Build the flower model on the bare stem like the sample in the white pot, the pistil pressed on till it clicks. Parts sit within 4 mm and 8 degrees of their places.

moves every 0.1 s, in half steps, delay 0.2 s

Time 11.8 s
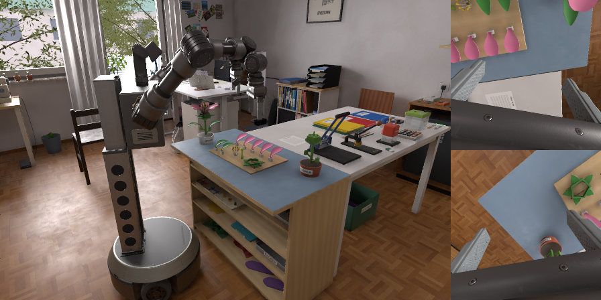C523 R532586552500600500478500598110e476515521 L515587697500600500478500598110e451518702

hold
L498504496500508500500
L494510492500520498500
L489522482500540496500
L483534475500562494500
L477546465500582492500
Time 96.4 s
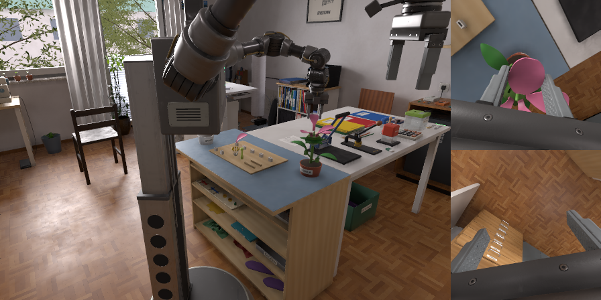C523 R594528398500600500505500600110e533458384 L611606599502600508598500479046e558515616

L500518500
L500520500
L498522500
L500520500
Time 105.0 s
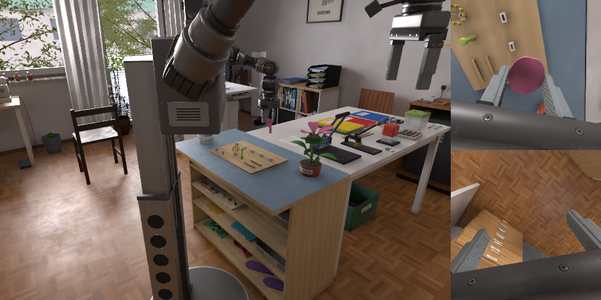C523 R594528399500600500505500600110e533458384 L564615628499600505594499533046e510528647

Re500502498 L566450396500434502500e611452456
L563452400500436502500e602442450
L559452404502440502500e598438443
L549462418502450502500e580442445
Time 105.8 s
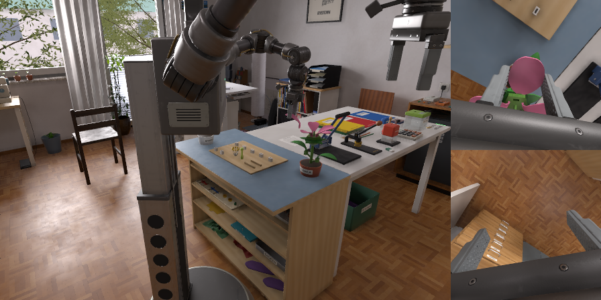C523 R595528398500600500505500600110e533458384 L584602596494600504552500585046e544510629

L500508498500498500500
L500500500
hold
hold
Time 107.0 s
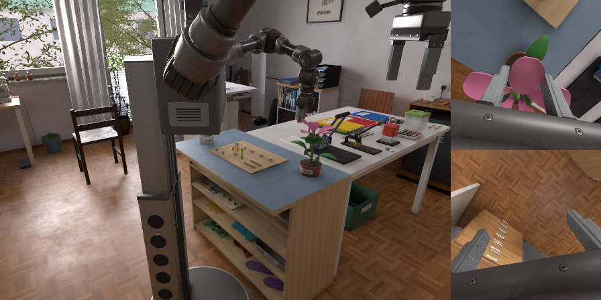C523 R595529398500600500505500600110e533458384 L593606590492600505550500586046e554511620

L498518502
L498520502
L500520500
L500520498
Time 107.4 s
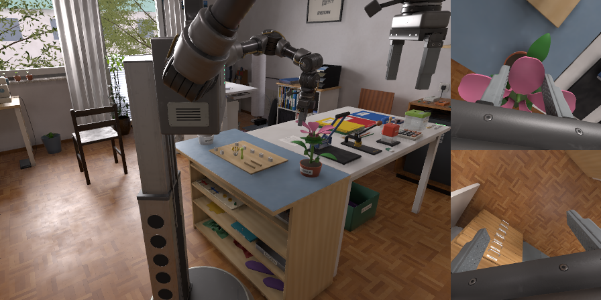C523 R594528399500600500505500600110e533458384 L594610590492600505550500586046e555514619

L500514498
hold
hold
hold
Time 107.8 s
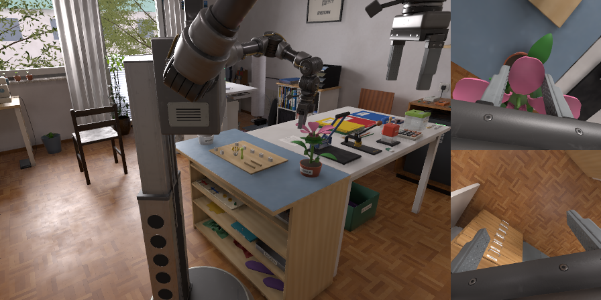C523 R595528399500600500505500600110e533458384 L594613590492600505550500586046e556515619

hold
L500498500500500500521
hold
hold
hold
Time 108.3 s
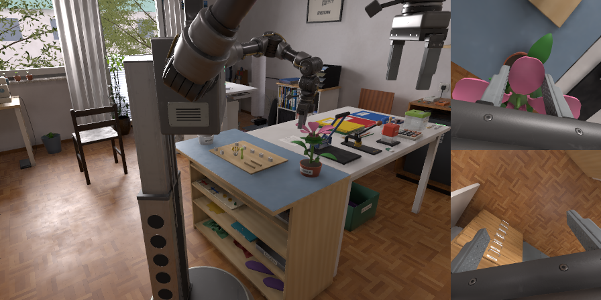C523 R595528399500600500505500600110e533458384 L594612590492600505550500586053e556515619

hold
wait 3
L500486500
L500470500e496476500
L494452502
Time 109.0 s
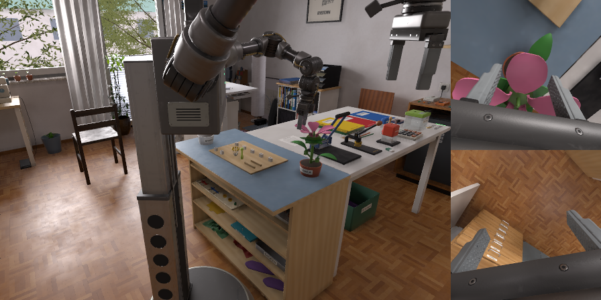C523 R594528399500600500505500600110e533458384 L594612590492600505550500586067e556515619

L484448509500500500490
L463466519500498500500
L441490534498496500500
L418514549498494498500
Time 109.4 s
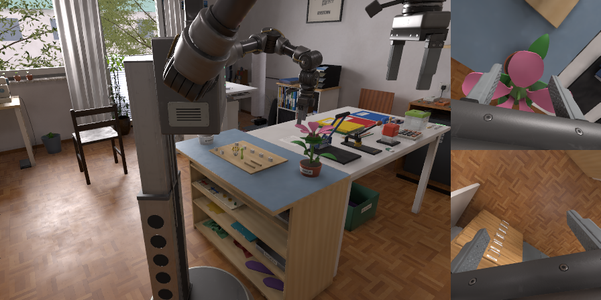C523 R595528398500600500505500600110e533458384 L592603591492600505550500586067e551509622

L402526559498492498500
L394538564498492498500e400530572
L394544562498492496500
L396548560500492496500
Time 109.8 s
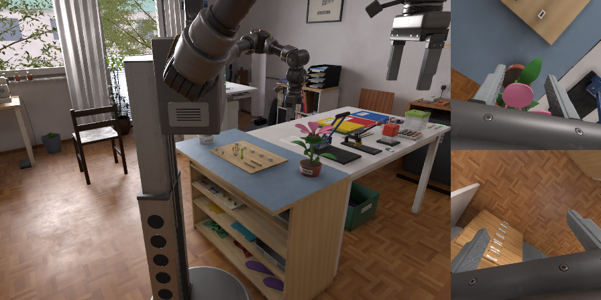C523 R595528399500600500505500600110e533458383 L575606601493600503546500589057e535514636

L396550560500492498500
L398552560500494498500
L398552560498494498500
L396552560498492498500
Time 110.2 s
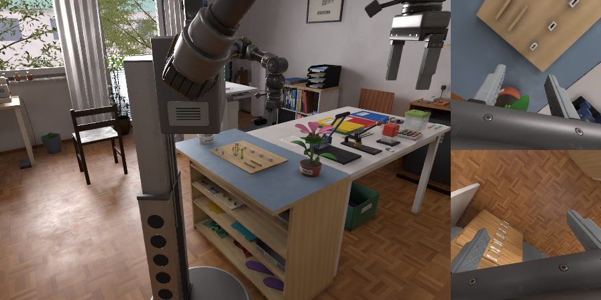C523 R594528399500600500505500600110e533458383 L554616613495600502542500591057e511523647

L394552560498492498500
L396550560500492496500e374518504
L396550562500492496500
L400548562500492498500
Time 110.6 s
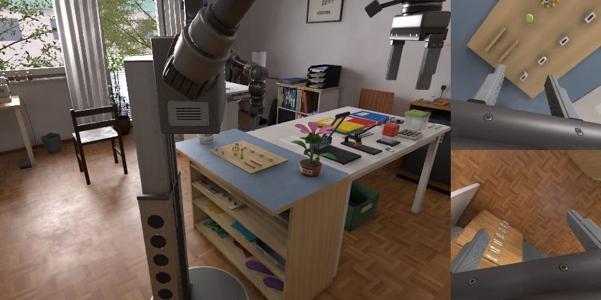C523 R594528399500600500505500600110e533458383 L531628627498600500536501593057e485530650

L410546555500494498500
L424548545500494498500
L443550534e456506492
L469546519500498498500
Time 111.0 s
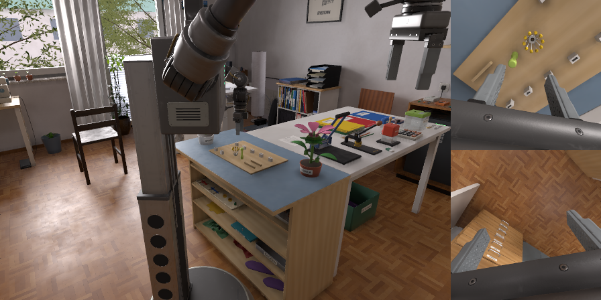C523 R594528399500600500505500600110e533458383 L514636637499600500532500595057e466530648

L486538508
L498522500e518500503
hold
hold
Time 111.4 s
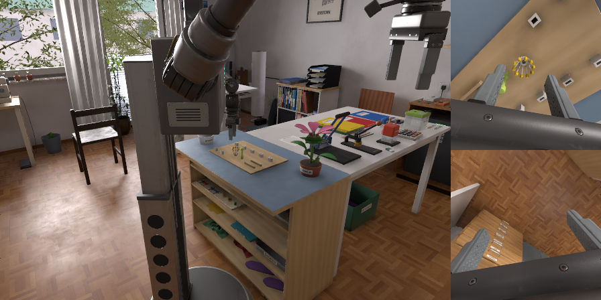C523 R594528399500600500505500600110e533458384 L508645641500600500531500595057e466531647

hold
hold
hold
L506510498e524494505
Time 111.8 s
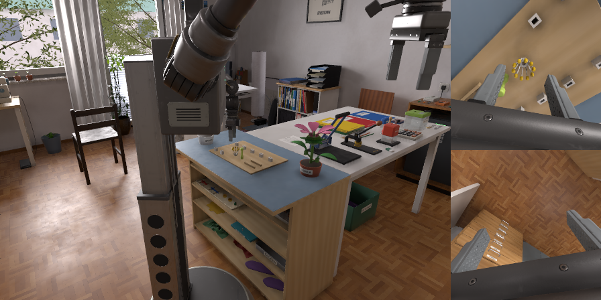C523 R594528399500600500505500600110e533458384 L508646641500600500531500595057e466531648

L512522496e548494508
L520540493e576496511
L522550493e596498511
L518552495e594504505
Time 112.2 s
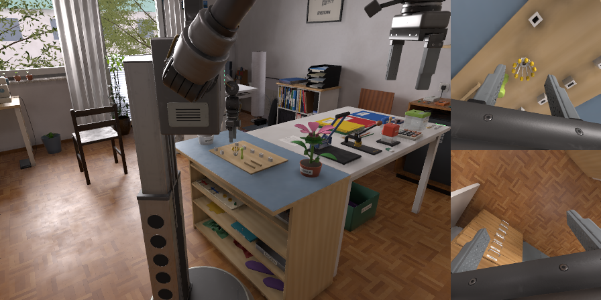C523 R594528399500600500505500600110e533458384 L510648640500600500531500595057e475530649

L510546496
L504538498
L500528498
L498516500
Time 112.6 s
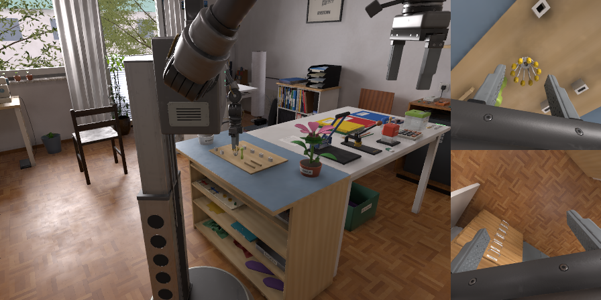C523 R595528399500600500505500600110e533458383 L513659639500600500531500595057e491531650

hold
hold
hold
L500500500500500500484
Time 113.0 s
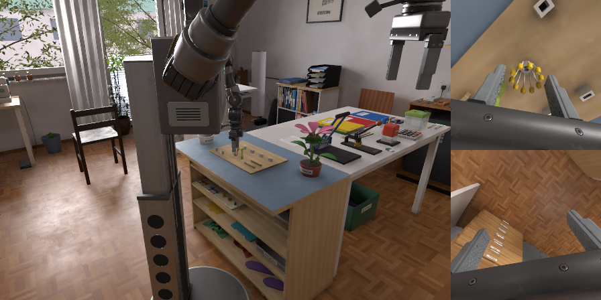C523 R594528399500600500505500600110e533458383 L512662639500600500531500595057e494532649

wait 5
L500500500500500500496
hold
hold
L500486500
L500468500
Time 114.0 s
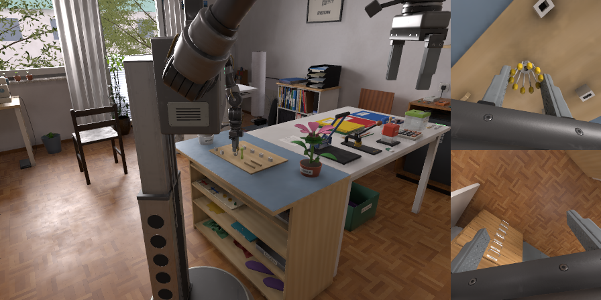C523 R594528399500600500505500600110e533458383 L512662639500600500531500595044e494532649

Re500500502 L498444498e440470504
L500428498e436462504
L500418500500504500500
L508420496500508500500
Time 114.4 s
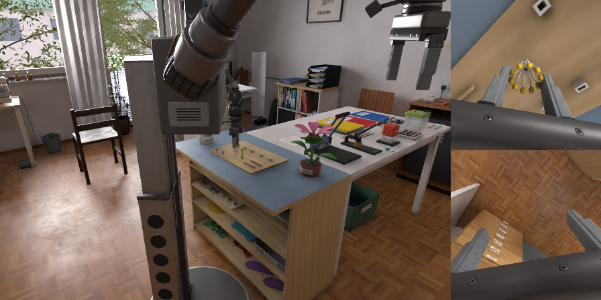C523 R594528399500600500505500600110e533458384 L512652639500600500531500595044e484527650

L523432485500512500500
L545444474500516500500
L569446462500524500500
L586440451500530502500
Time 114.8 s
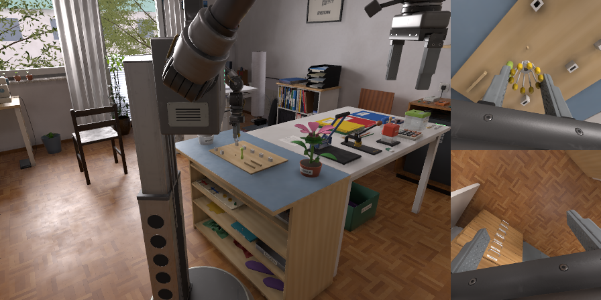C523 R594528399500600500505500600110e533458384 L517638636500600500538500592044e476523649

L594436445500532502500
L598434443500532500500
L600432442500534500500
L600432442500534500500
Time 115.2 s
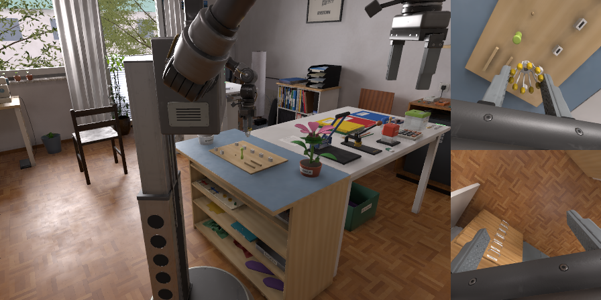C523 R595528399500600500505500600110e533458384 L537623625500600500559500581044e487525650

L600432442500534500500
L598434443500532500500
Re500500500 L590440447500530500500e603484476
Re500500500 L582446451500528500500e595464473
